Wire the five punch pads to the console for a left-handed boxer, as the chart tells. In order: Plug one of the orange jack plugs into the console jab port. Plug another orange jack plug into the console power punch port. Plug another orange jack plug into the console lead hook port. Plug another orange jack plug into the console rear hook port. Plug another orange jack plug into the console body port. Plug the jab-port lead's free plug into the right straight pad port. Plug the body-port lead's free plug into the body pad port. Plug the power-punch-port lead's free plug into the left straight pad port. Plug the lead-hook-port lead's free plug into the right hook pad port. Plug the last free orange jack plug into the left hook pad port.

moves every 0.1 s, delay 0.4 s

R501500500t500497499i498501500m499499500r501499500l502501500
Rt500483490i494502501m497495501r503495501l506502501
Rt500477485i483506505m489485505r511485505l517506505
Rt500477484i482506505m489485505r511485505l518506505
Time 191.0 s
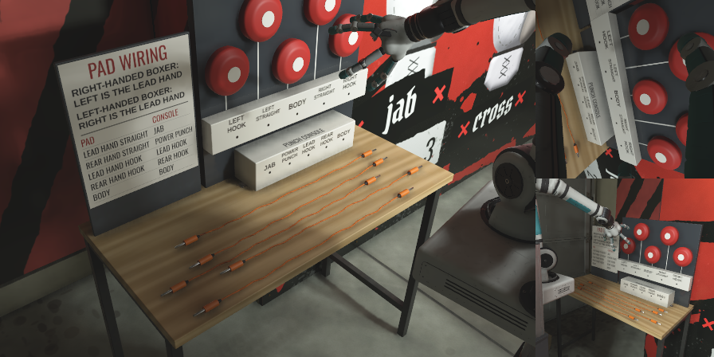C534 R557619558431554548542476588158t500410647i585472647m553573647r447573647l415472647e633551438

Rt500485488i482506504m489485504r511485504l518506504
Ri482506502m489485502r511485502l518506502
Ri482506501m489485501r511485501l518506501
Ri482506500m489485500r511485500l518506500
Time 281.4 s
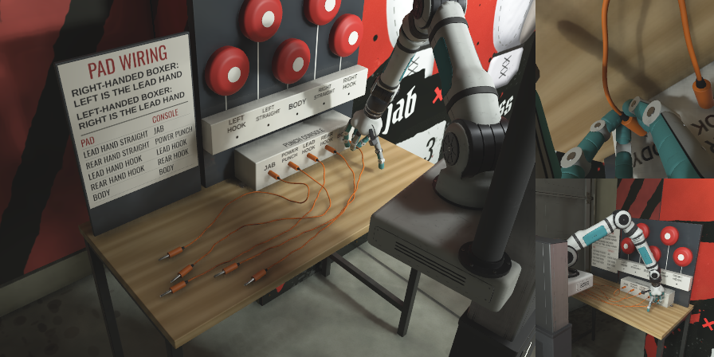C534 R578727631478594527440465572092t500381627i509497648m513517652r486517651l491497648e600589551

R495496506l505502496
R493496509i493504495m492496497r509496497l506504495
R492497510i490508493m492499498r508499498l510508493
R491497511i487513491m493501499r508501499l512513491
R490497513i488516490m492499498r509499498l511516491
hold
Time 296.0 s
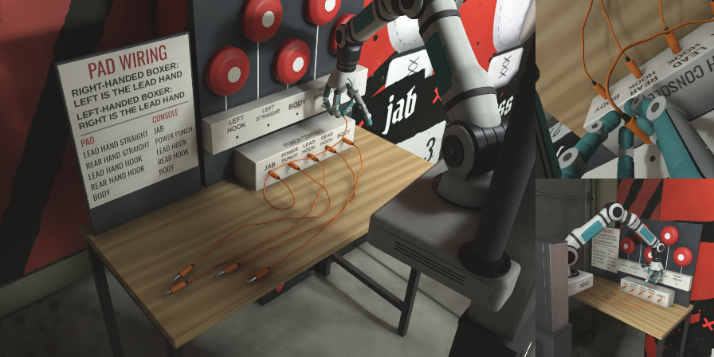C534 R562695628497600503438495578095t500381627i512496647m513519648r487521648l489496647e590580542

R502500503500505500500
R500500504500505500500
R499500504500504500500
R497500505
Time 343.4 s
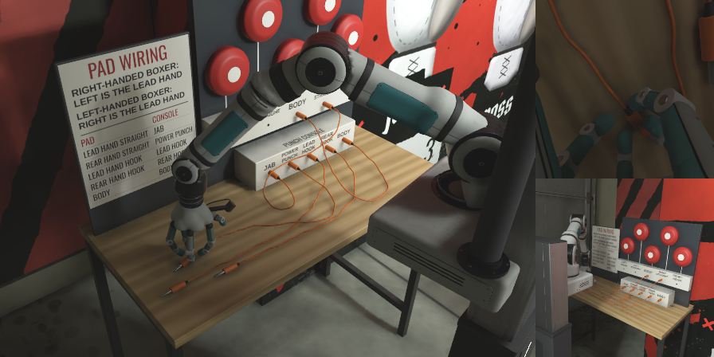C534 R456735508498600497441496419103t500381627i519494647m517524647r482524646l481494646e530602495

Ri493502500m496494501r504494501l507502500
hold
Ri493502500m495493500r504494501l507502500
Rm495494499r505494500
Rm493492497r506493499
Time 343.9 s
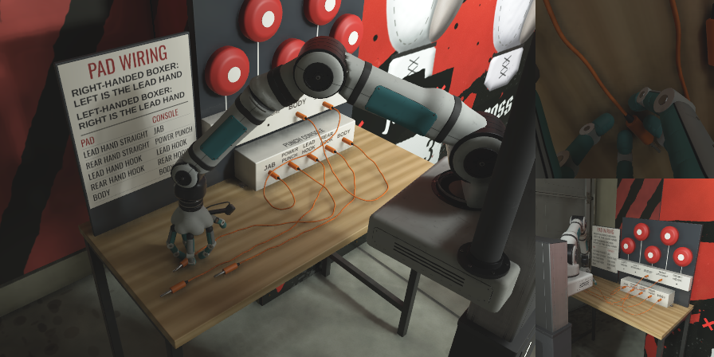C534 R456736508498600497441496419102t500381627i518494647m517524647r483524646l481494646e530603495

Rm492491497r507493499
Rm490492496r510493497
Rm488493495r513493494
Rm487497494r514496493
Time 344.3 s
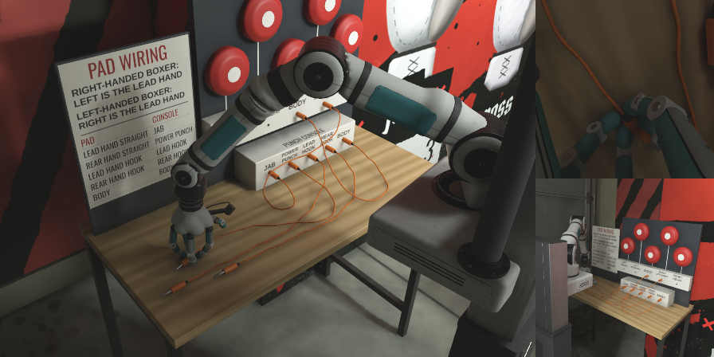C534 R456736508498600497441496419091t500381627i512496647m513515647r486516648l488496647e530603495

Rm487502495r514500495
hold
hold
hold
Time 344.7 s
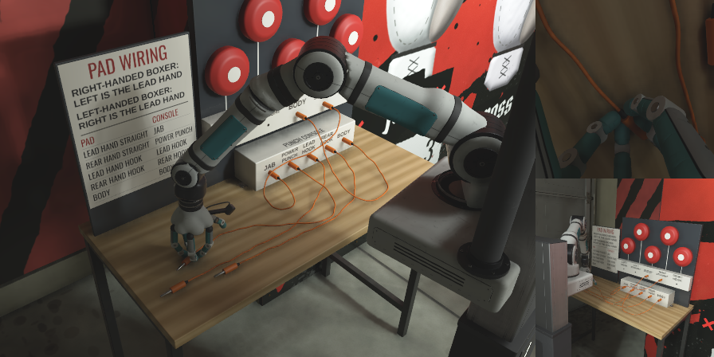C534 R456736508498600497441496419086t500381627i511496647m513511647r487512647l488496647e530603495

hold
R501498500
R501496500
R502490500
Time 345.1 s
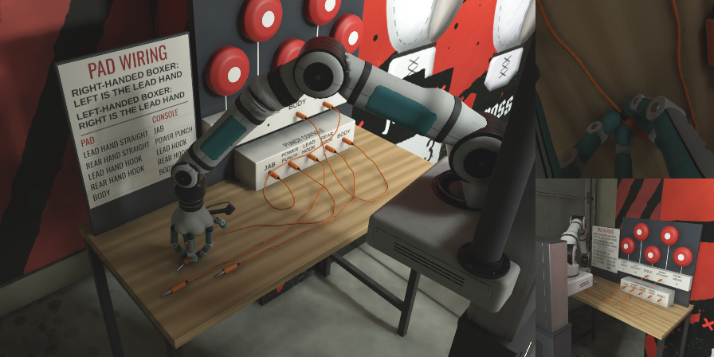C534 R456736508498600497441496419089t500381627i511496647m513513646r487515648l488496647e530603495

R502484500
R502478501
R502478501
R501485501
hold
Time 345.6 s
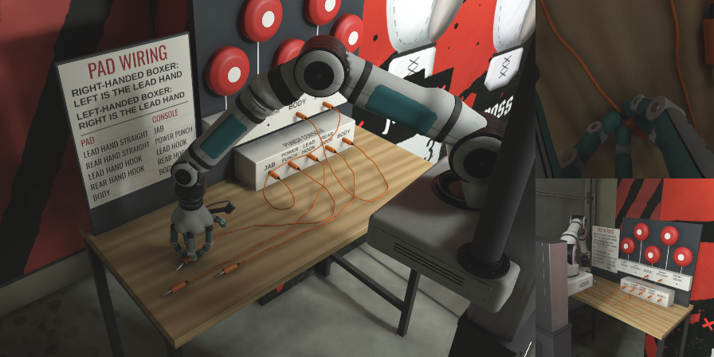C534 R456733508498600497441496419089t500381627i511496647m513513646r487515648l488496647e531600495

hold
hold
R508493505500505502500
R516487512500511503500
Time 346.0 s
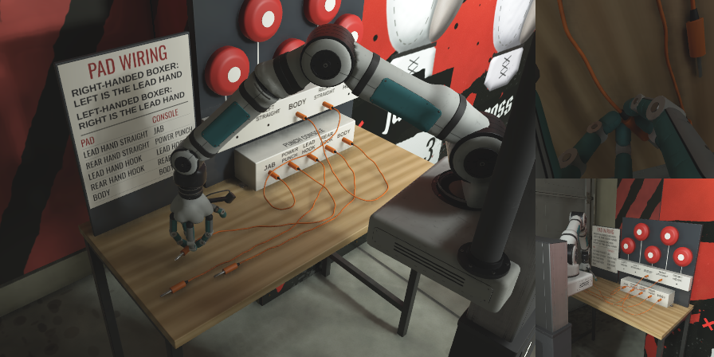C534 R456726508498600497441496419089t500381627i511496647m513514646r487515648l488496647e533596494

R524479520499518505500
R530475525499523507500
R534472529499526508500
R536471531499527508500
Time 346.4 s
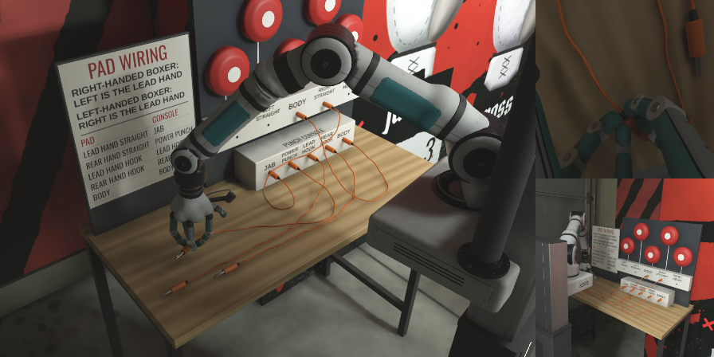C534 R459724511495600498435495424089t500381627i511496647m513514646r487515648l488496647e536592496

R536472532499527507500
R536473533499528507500
R536475535499528506500
R535476536499528506500
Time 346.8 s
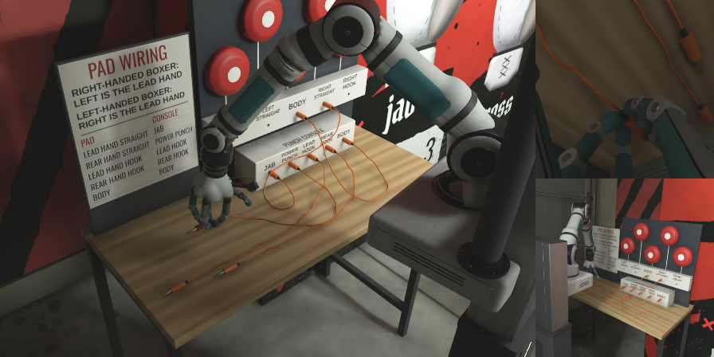C534 R471714522484599499415486449089t500381627i511496647m513514646r487515648l488496647e550577500

R534478537499529506500
R535481538499529505500
R534484541498528504500
R533487544498528503500
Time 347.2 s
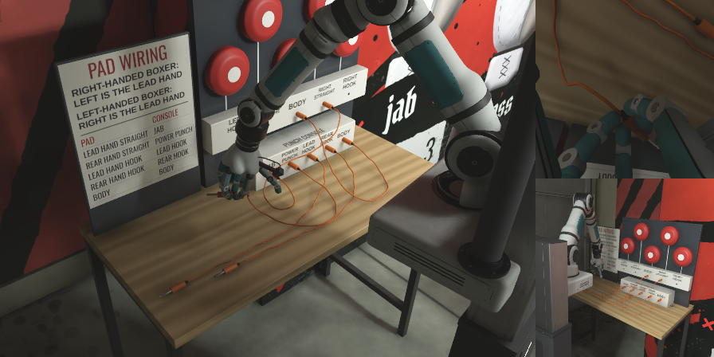C534 R486703537475597506404476489089t500381627i511496647m513514646r487515648l488496647e564566502

R533489546498529502500
R532491546497529502500
R529493547495527499500
R525496546493524496500
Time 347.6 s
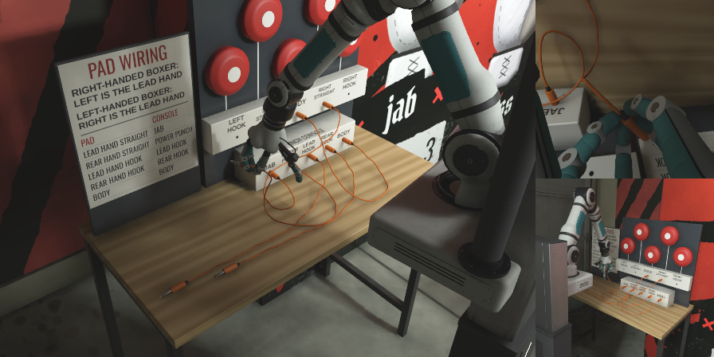C534 R502695557472595516412468536089t500381627i511496647m513514646r487515648l488496647e575561505

R516500540491518492500
R509504531489511490500
R504504522490507491500
R502503515492504493500
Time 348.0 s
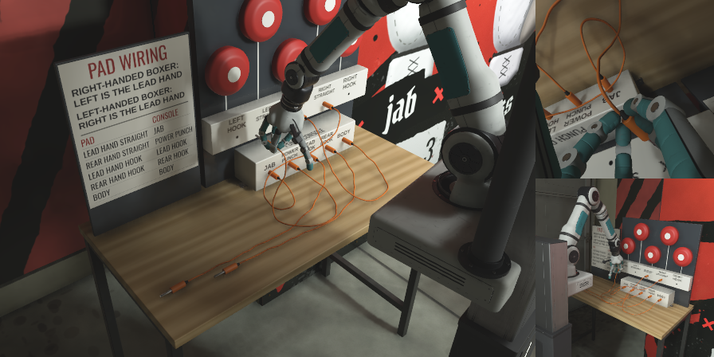C534 R514692578481596518434474571089t500381627i511496647m513514646r487515648l488496647e578563512

R502501507496502496500
hold
hold
hold
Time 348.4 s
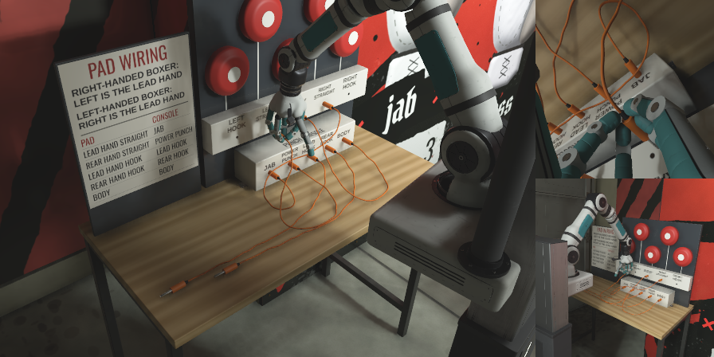C534 R516694588495600506442492581089t500381627i511496647m513514646r487515648l488496647e572571522

R501499506499499500500
R502499511
R501500512499500500500
R499499510
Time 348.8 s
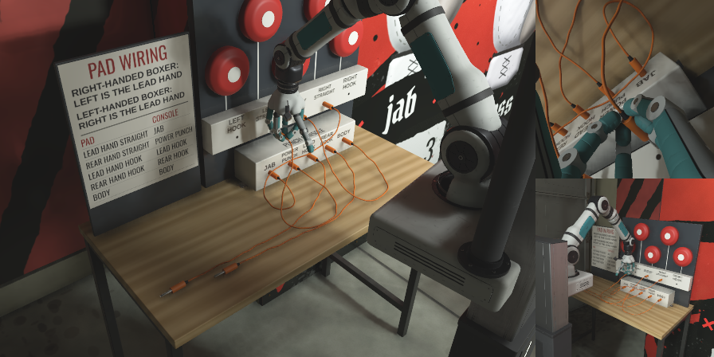C534 R517694589497600504442495582089t500381627i511496647m513514646r487515648l488496647e572572523

R498499508
R497499506501500500500
R497499504505500503500
R498500502510500507500
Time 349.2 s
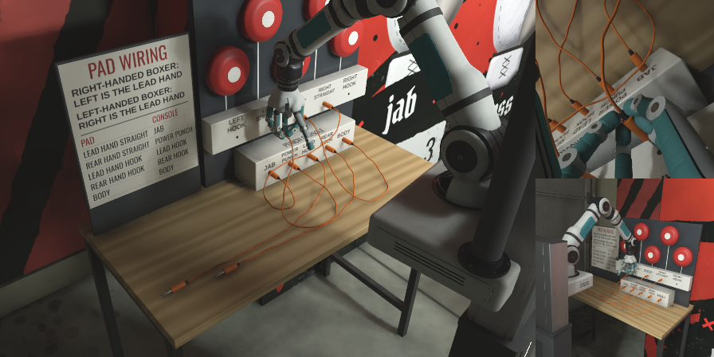C534 R516694593497600503442496581089t500381627i511496647m513514646r487515648l488496647e571574526

R499500502512500509500
R498501503512500509500
R497501504512500508500
R497500504510500507500
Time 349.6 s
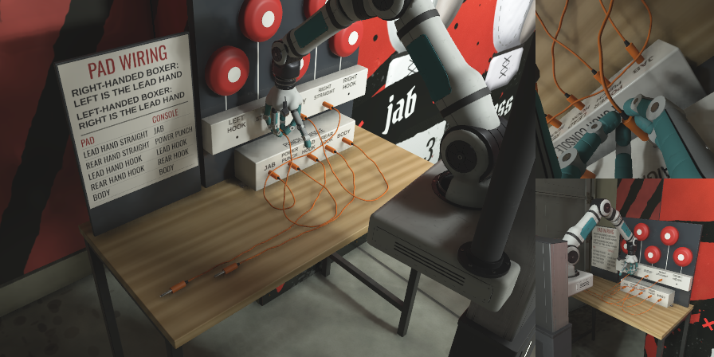C534 R515694596494600508442490581089t500381627i511496647m513514646r487515648l488496647e572573525

R499500502506500504500
R502501499
hold
hold
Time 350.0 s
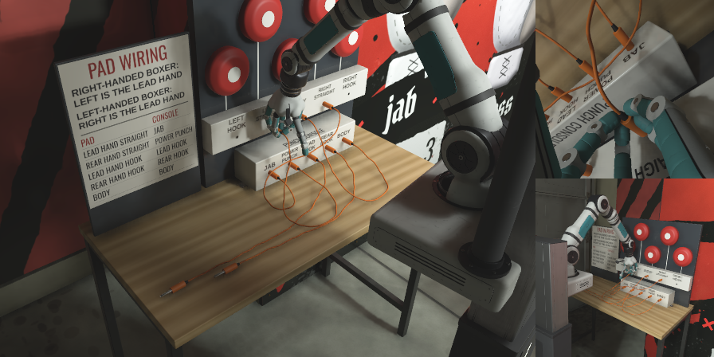C534 R513695597482595525445470578087t500381627i511496647m512512645r487513647l488496647e574569522

Ri507498500m504506500r496506500l493498500
hold
Ri507498500m504506499r496506499l493498500
Rm504506499r496506499
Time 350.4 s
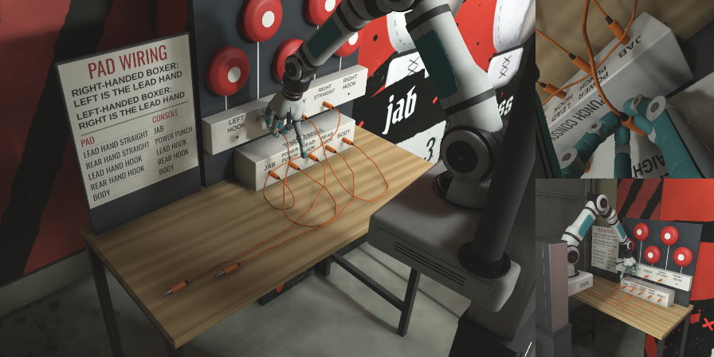C534 R513696598480594528445466577087t500381627i511496647m512512646r487513647l488496647e574569521

Rm504508500r497506500
Rm502506501r499505500
Rm501504502
hold
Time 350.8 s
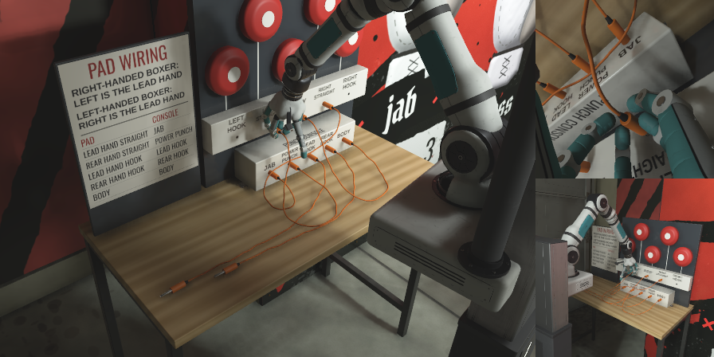C534 R513696598480594528445466577097t500381627i518494646m516518645r483519646l481494646e574569521

hold
R501500500500498501500m499500500
R502500500500496501500m499500500
R502500500500495500500
R501499501500495500500
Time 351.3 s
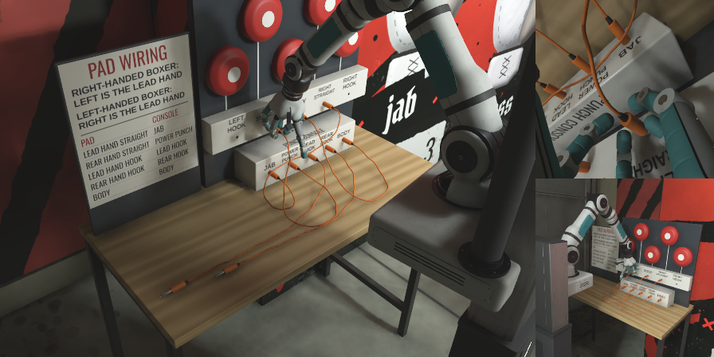C534 R513696598480594528445466577104t500381627i519494647m519525646r482524647l480494646e574569521

hold
hold
hold
Ri493503500m495494501r505494501l507502500
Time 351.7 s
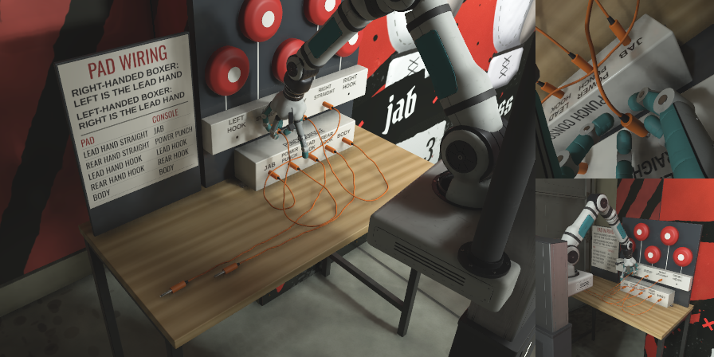C534 R513696598478594526441466573104t500381627i519494647m518525646r482524647l480494646e575569522

hold
Ri493502500m496494501r505494501l507502500
Ri492502499m496494500r505494500l507502499
Ri493502498m496494500r505494500l508502498
Ri492503498m495494500r506495500l508503498
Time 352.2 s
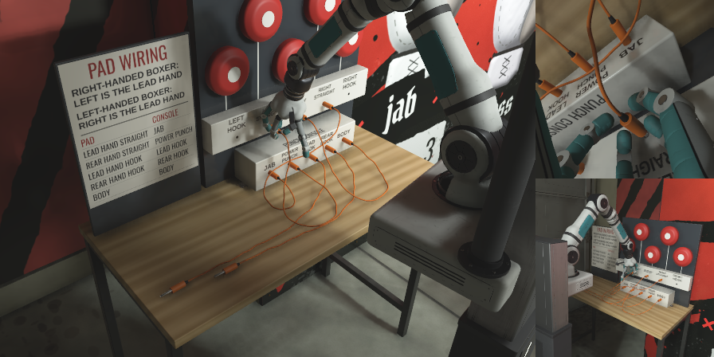C534 R513696598478594526440466572100t500381627i517495647m516523647r483522647l483495647e575569522

R501500499i490504496m495494500r507495500l508503498
Ri489504496m494495500r508496500l508504498
Ri487505493m493494499r510494498l510505496
Ri485506491m491494497l513506493
